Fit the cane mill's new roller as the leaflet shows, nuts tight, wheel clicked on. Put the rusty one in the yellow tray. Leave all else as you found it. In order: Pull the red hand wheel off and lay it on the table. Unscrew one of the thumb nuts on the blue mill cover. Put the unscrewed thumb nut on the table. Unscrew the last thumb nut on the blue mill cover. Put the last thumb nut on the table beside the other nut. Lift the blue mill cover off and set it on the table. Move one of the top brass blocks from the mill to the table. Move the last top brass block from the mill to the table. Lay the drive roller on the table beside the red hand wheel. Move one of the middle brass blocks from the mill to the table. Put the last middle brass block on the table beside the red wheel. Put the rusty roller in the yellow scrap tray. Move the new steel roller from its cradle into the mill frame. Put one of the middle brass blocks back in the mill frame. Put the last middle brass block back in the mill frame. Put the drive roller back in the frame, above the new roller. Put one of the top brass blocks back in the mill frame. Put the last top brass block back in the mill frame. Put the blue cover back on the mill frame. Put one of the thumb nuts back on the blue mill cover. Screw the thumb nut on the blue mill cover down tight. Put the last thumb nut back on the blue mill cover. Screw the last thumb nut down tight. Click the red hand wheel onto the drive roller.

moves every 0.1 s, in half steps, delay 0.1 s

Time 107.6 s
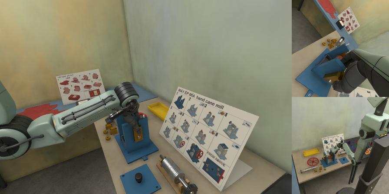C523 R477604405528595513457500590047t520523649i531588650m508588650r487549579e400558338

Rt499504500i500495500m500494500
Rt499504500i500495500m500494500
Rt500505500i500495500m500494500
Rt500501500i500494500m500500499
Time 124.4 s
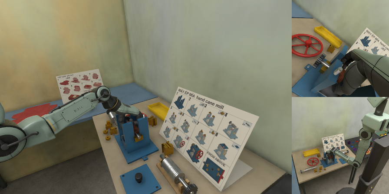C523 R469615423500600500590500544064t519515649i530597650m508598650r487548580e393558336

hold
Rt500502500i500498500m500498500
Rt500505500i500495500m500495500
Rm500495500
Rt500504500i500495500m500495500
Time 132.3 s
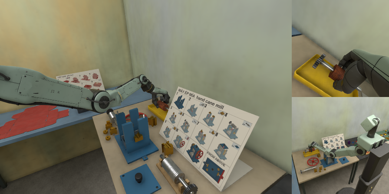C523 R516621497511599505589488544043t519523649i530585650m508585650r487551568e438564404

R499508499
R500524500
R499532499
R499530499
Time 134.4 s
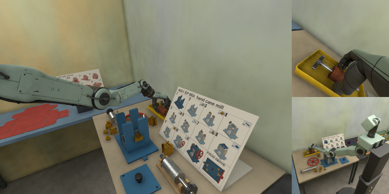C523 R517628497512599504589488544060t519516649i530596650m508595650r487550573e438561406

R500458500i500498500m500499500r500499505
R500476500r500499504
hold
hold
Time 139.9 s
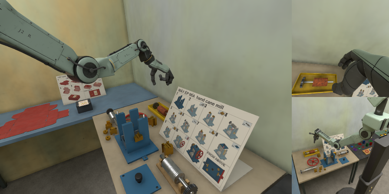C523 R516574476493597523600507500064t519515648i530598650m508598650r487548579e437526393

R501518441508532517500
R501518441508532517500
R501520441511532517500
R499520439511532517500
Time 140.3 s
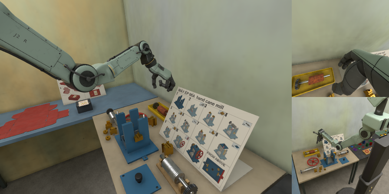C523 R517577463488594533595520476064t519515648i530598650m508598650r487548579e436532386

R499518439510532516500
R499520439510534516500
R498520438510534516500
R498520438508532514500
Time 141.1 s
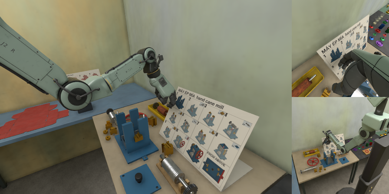C523 R516586437491584553564546439064t519515648i530598650m508598650r487548579e434542370

R497520436504536513500
R497520436504534513500
R497520436503536511500
R497520436501536510500
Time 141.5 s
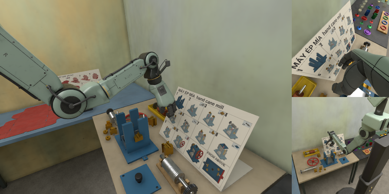C523 R516590423498582558541553426064t519515648i530598650m508598650r487548579e431545363

R498520438501536510500
R497520439500536511500
R498518441500536511500
R497518439498536510500
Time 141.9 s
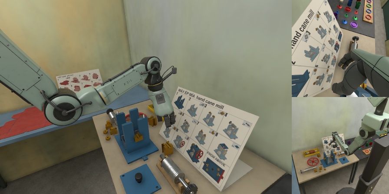C523 R515594409508581558514556419064t519515648i530598650m508598650r487548579e430547358

R497520442497536508500
R497518442496536510500
R497516445496536510500
R498518446496536510500
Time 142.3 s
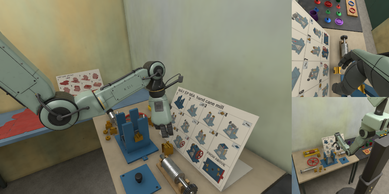C523 R515598395518583553487555418064t519515648i530598650m508598650r487548579e429549354

R498518446496538510500
R498518446494536508500
R498518446494536508500
R497518448496536510500
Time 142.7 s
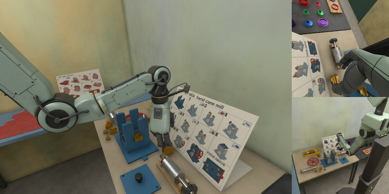C523 R515603383526586544461551423064t519515648i530598650m508598650r487548579e430549351

R498518446496536510500
R498520446494538508500
R499522448494538508500
R499522450494536508500
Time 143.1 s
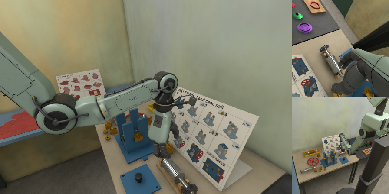C523 R515607371531589532437545437064t519515648i530598650m508598650r487548579e431548348

R499524450493536510500
R498526455491534508500
R499526467494528506500
R499522482496522504500
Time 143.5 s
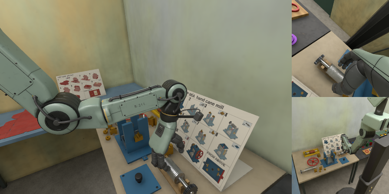C523 R514613360532593519420538454064t519515648i530598650m508598650r487548579e435547346

R500512492
hold
hold
hold
R499518501
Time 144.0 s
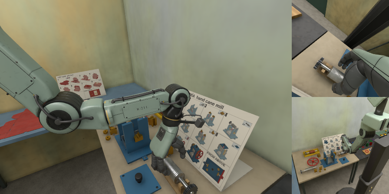C523 R515615358532593516416536459064t519515648i530598650m508598650r487548579e437546346

R499536501
R500544500
R500542500
R500538500
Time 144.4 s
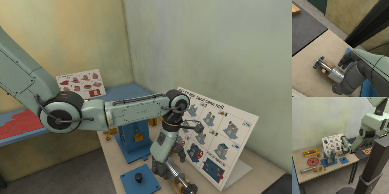C523 R515622358532593516416536459064t519515648i530598650m508598650r487548579e437546346

R500532500
R500518500
hold
hold
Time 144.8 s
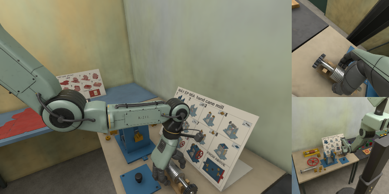C523 R514629358532593516416536459064t519515648i530598650m508598650r487548579e439545346

hold
R500500500t500503500i500498500m500498500
Rt500506500i500495500m500495500
hold
Rt500504500i500495500m500495500
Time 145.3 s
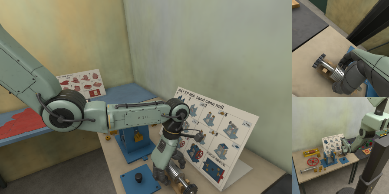C523 R515629358532593516416536459057t519519649i530595650m508595650r487548579e439545346

Rt500504500i500495500m500495500
Ri500495500m500495500
Rt500503500i500495500m500495500
Rt500498500i500495500m500495500
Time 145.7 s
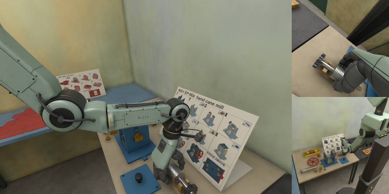C523 R515629358532593516416536459048t519522649i530589650m508589650r487548579e439545346

Rt501505499i500498499m500498499
Rt502521496i499492498m500492497r500500497
Rt503535491i499486497m500486495r500500496
Rt503537489i498483496m499483494
R499496499t503537489i498481496m499482494r500500497
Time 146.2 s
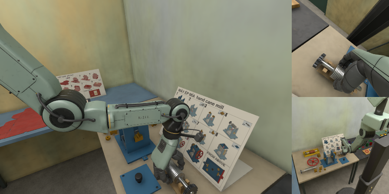C523 R515629358532593516416536459043t520525648i531587650m508587649r487549576e439545346

R499478499m499481494r500500497
R497458500500498500500r500500497
R499448501503488497500i498479495r500501497
R493444504507476496500r500501497
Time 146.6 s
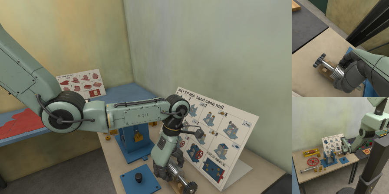C523 R515624358532593517417536458043t520526648i530588650m508588650r487549573e437546346

R487448507509468494500
R487454513509464492500r500501497
R484462518507464493500
R483464522507464493500
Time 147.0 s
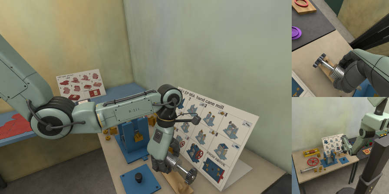C523 R512615361530590530431543441043t519526648i530588650m508588650r487550569e430549345

R481464524507464493500r500502499
R478466524507464493500
R478468524506464492500
R480470525506464492500
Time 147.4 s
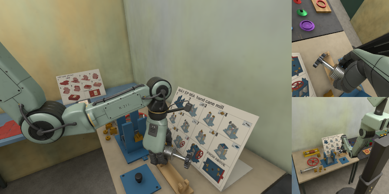C523 R508608367525587543452549427043t519526648i530588650m508588650r487552568e423552344

R478470527506464492500
R478470529506464492500
R477470528507464493500
R478470529506464492500
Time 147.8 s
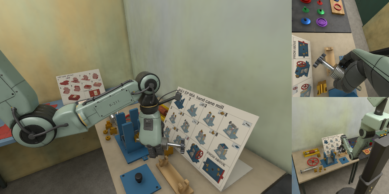C523 R503603374517584552477555419043t519526648i530588650m508588650r487552568e417554343

R477470531506464492500
R477470531504464493500
R477468531503464492500
R477470531502464490500
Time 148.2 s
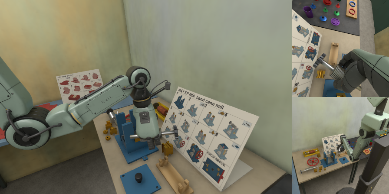C523 R498597381506581558503558418043t519526648i530588650m508588650r487552568e412555343

R478468532502462490500
R477468534502462490500
R475468532502464490500
R475468532500466492500
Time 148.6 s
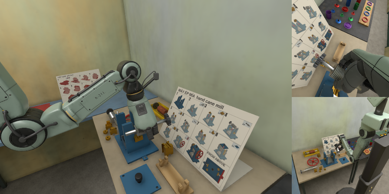C523 R492592389495581558531557423043t519526648i530588650m508588650r487552568e408556343

R477466534499464490500
R477468534499464490500
R477468534499464490500
R477468534497464489500
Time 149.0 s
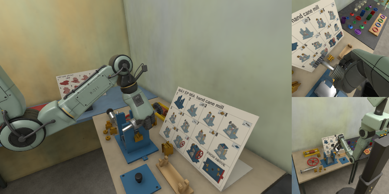C523 R487586397486583554554552434043t519526648i530588650m508588650r487552568e406556343

R477468534496466487500
R475468532496466487500
R477468531496466487500
R478470532496466487500
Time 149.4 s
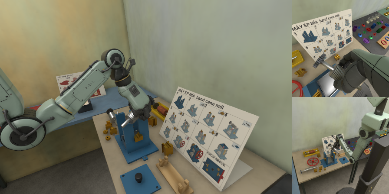C523 R482581404480586546575544450043t519526648i530588650m508588650r487552568e405556344

R478472532496464487500
R478474529496466487500
R480476528495466486500
R480480528493466487500
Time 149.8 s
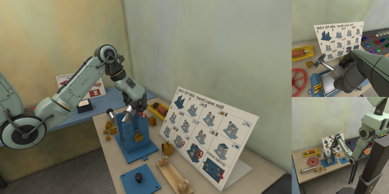C523 R477576411478590537589534470043t519526648i530588650m508588650r487552568e403556345

R481486527493466487500
R483490525492466486500
R483494522492468486500
R484498521493468484500
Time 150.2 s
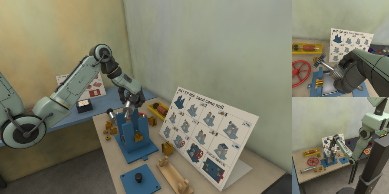C523 R473575417480595525597522493043t518526648i530588650m508588650r487552568e402556346

R486502517492468486500
R487508515490468484500
R488514514490468484500
R489518511490468484500
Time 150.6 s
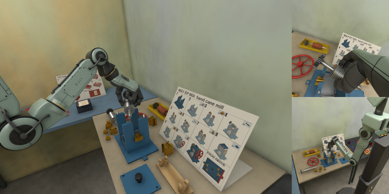C523 R470578421487598513598511517043t519526648i530587650m508588650r487552568e400557344

R490522510489468483500
R491526506489470483500
R494524503492476486500
R496516501496484490500
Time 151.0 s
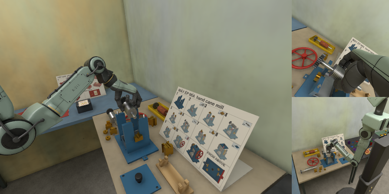C523 R469585422497600502592502539043t519526648i530587650m508588650r487552568e396557341

R497506500499492496500
R499496499
hold
R499490499500500500500
R499492499
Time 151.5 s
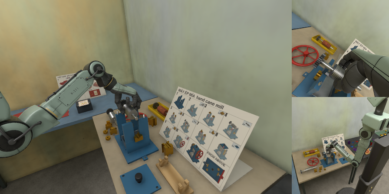C523 R469588422500600500590500544043t519526648i530587650m508588650r487552568e395557339

R499500499
R500510497499500499500
R500530497
R499546499
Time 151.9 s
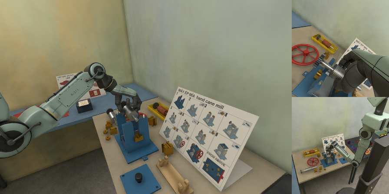C523 R469591422500600500590500544043t519526648i530587650m508588650r487552568e394557338

R499556499
R499554499
R499544499
R499532499
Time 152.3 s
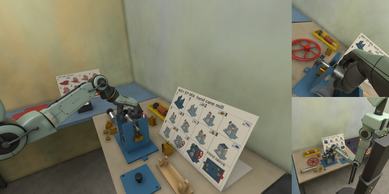C523 R469604422500600499590500544043t519526649i530587650m508588650r487552568e393557336

R499524499
R499522499
R499520499
R499518499
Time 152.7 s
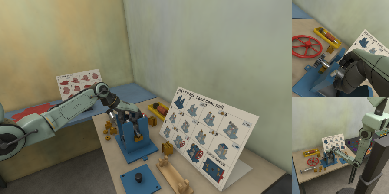C523 R469612422500600499590500544043t519526649i530587650m508587650r487552568e392557336

R499508499t504536489i499480495m499480492
hold
hold
hold
